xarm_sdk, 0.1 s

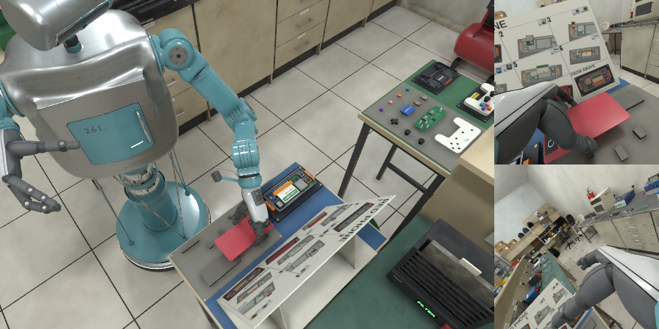R 449 -67 428, 47 85 -23, 84 -51 -19, 96, tips 15 -12 123, 21 106 124, 4 106 125. L 525 250 48, 14 -40 -91, -96 -28 -3, 48, tips 15 -3 124, 15 -88 124, 6 -44 65. Base. Camera 907 107 930, -54 22 -81, 40 91 -2
right.set_servo_cartesian([448.7, -67.0, 428.2, -139.5, -72.6, 19.4])
right.set_gripper_position(850)
right.move_thumb(15.0, -12.0, 123.1)
right.move_index(21.2, 105.6, 124.3)
right.move_middle(4.0, 106.3, 125.3)
left.set_servo_cartesian([525.1, 249.7, 47.7, -178.2, -25.0, -74.4])
left.set_gripper_position(429)
left.move_thumb(15.2, -2.6, 124.2)
left.move_index(15.5, -88.5, 123.5)
left.move_middle(6.3, -43.5, 64.8)
base.move(0.0, 0.0, 0.0)

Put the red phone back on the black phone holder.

left.set_servo_cartesian([501.4, 299.3, 47.4, -178.4, -24.9, -74.3])
left.set_gripper_position(297)
left.move_thumb(15.1, -14.7, 124.4)
left.move_index(15.9, -77.1, 123.0)
left.move_middle(6.3, -43.5, 64.0)
base.move(0.0, -0.1, 0.0)
